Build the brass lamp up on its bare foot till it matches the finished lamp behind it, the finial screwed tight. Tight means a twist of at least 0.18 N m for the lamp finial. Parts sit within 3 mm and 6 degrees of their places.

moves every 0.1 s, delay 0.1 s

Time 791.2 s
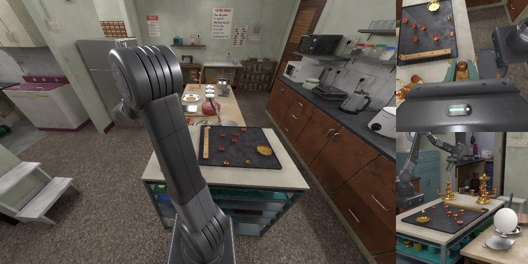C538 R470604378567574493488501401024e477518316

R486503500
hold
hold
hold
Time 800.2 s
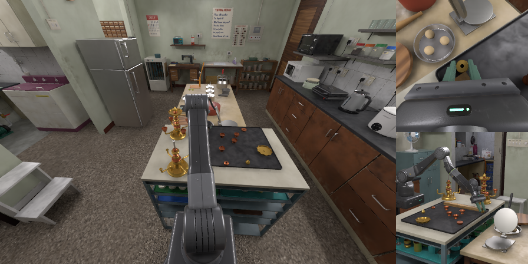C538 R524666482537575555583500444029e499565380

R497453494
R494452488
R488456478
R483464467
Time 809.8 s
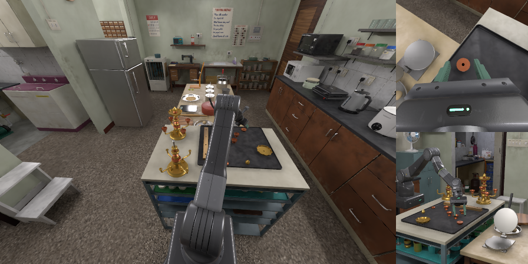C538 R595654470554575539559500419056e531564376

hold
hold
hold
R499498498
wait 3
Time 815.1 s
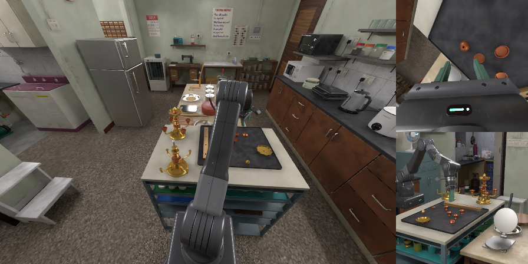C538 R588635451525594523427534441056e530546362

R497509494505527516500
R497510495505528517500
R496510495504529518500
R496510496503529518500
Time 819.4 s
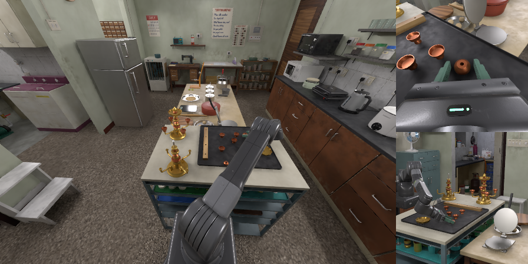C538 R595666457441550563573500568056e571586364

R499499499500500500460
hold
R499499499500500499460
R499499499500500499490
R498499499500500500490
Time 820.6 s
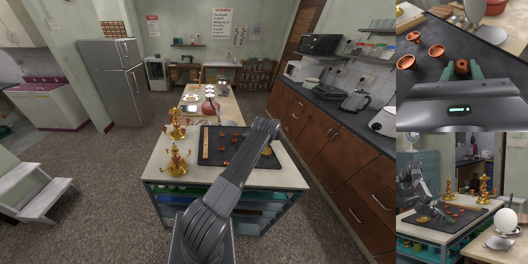C538 R594665457441550563573500568039e571586364

R499463498493498493500
R498471496486496486500
R499483496481495480500
R500494495478495477500
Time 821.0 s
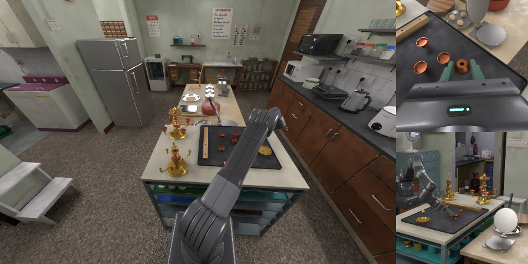C538 R594652456447566553570500571039e566575364

R501500494477495475500
R501500494478495474500
R501501494479494474500
R502501494479494473500
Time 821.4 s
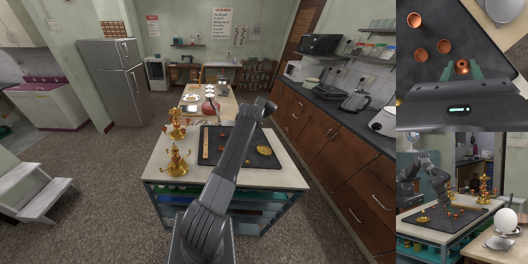C538 R595652454473594523564500576039e554572370

R503502494479495472500
R503501494480495472500
R503501494480494472500
R503500494481494472500
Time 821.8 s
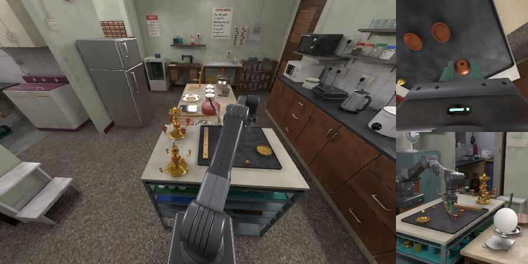C538 R597653451512599492558500582039e543576378

R503500495482494471500
R503499495482494471500
R502499496483495471500
R502499497485495473500
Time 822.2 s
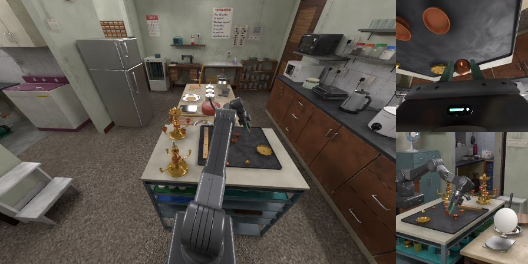C538 R599653450552580470550500586039e533585385

R501499498489496478500
R500499498492497485500
R499498498496498492500
hold
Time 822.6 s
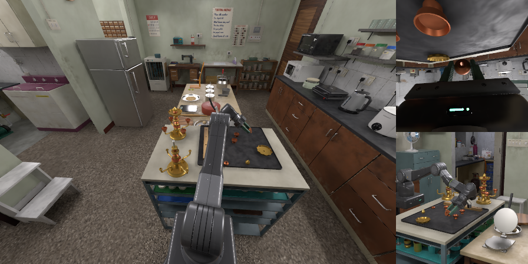C538 R599652449573557463545500589038e527593388

hold
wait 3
R500499498
hold
hold
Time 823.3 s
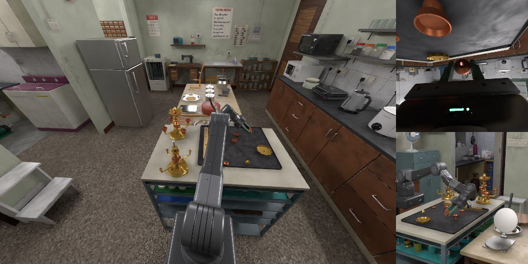C538 R599652449574556463545500589038e527592388

hold
R500508499
R500517499
R500521499
R499519499
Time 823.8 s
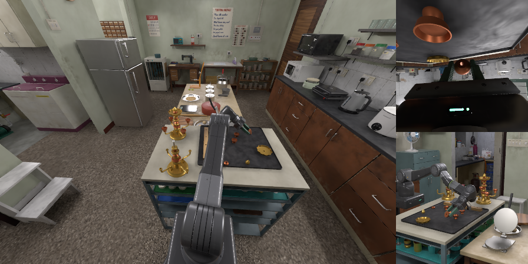C538 R599655449574556463545500589038e527595389

R499517499
R499514499500500500515
R499507499500500500514
R499501498
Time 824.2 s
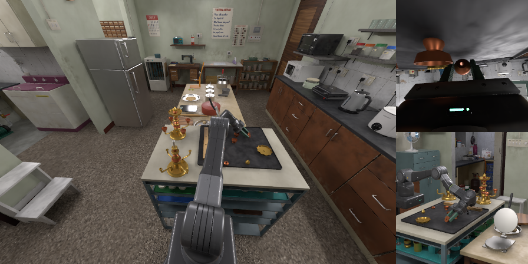C538 R599664449574556463545500589038e528600390

R499499498
R500497499
R500485499
R499471499
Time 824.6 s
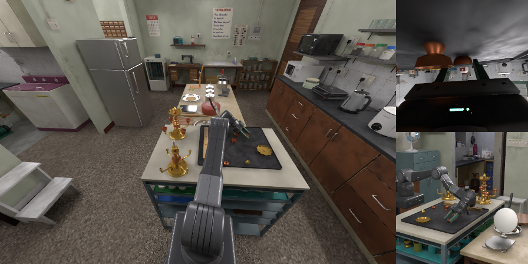C538 R599664449574556463545500589052e528600390

R499468498
R499476498
R500487499
hold
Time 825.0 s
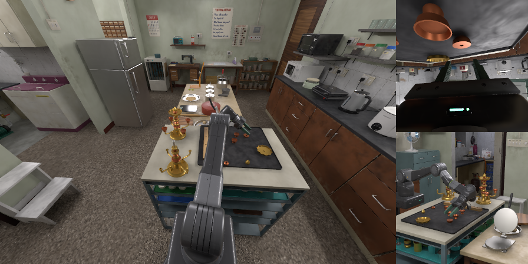C538 R599653449574556463545500589052e527593389

hold
hold
R499500498504502508504
R499503498509504517500
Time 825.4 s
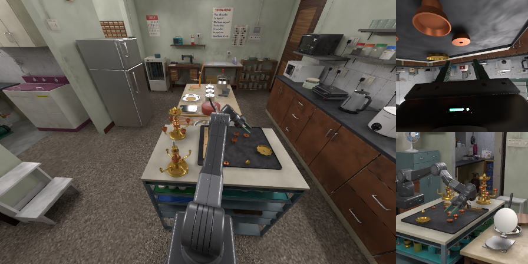C538 R599653449573558463545500589052e527593388

R499503497513505524500
R498505498515505527500
R498502498517505527500
R497502499517506527500
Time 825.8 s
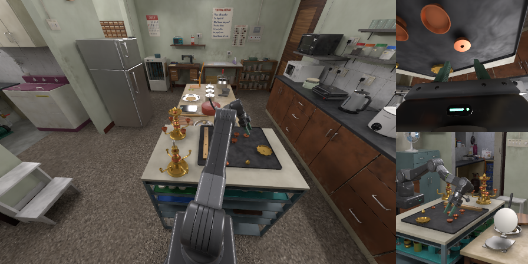C538 R599655448545585473552500585056e533585385

R497501499518506527500
R497501500518505527500
R497499500519505527500
R497499500519505526500
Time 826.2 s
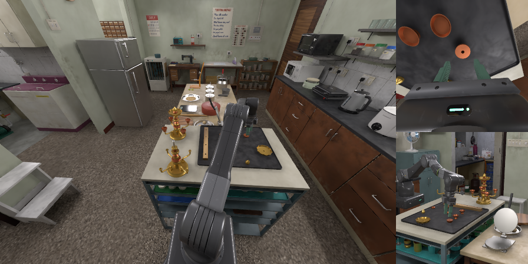C538 R598656449506600496559500581056e543575377

R498498500520506526500
R498496501521506526500
R499496500520505524500
R499496500519505522500
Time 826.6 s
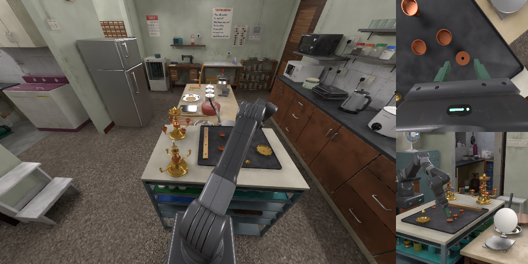C538 R598655449470591527566500575056e554570369

R499496500516504518500
R499497499511503512500
R499498499506501506500
hold
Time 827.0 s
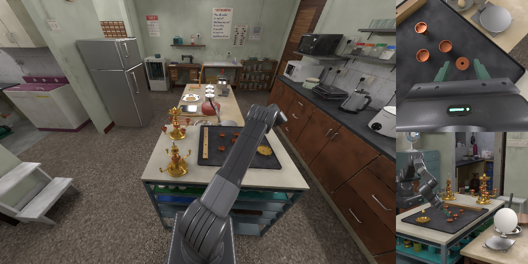C538 R597653450453575546570500572056e563571363

hold
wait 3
R498500499
hold
hold
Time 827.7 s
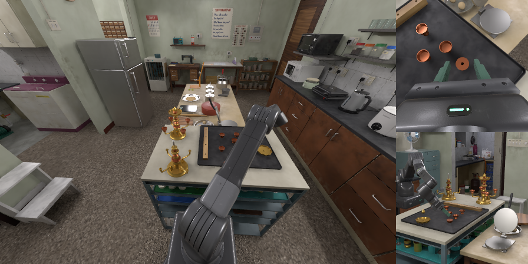C538 R597654450452574547570500572056e564571363

hold
R495515502
R492529505
R491530506
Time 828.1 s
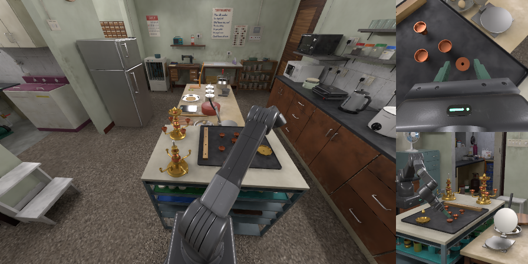C538 R596658451452574547570500572056e564572364

R494520504
R496510501
R498502500
hold
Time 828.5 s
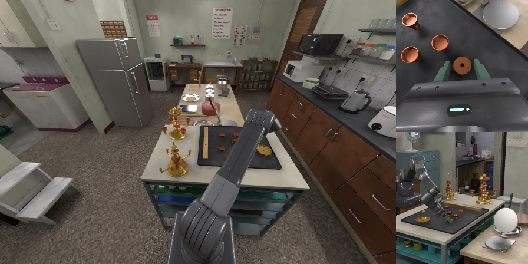C538 R594666452452574547570500572056e564577366

R499499499500500500460
R499499499500500500460
R499499499500500500460
R499499499500500500460
R499499499500500500490
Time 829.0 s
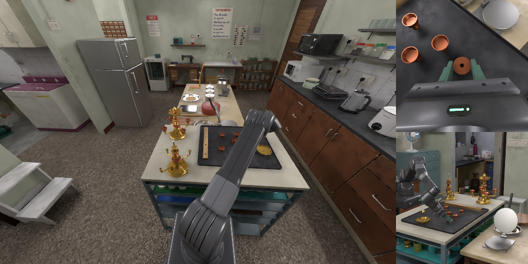C538 R594666452452574547570500572041e564578366

R499499499500500500490
R499499499500500500490
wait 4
R499481499
R498463499
R493450495500498499500
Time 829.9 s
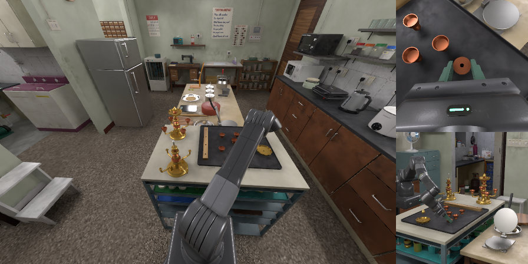C538 R594664452452574546570500572041e563576366

R485451491500496500500
R472459484500492500500
R460470477500489500500
R454477473500487500500
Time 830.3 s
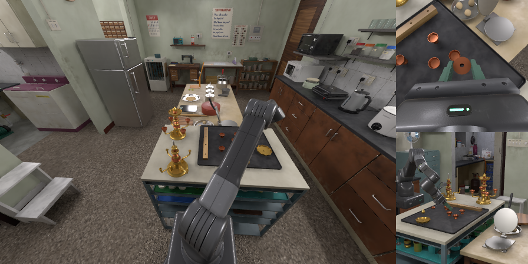C538 R588644449449574543565500576041e558562361

R452481471500486500500
R452484471500485500500
R451484471500485501500
R451484471499486501500
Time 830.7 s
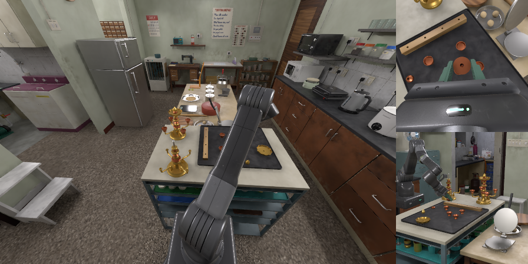C538 R568636437442575533549499587041e548547355

R451483471499486500500
R452483470500485500500
R452484470500485500500
R452484471500486500500
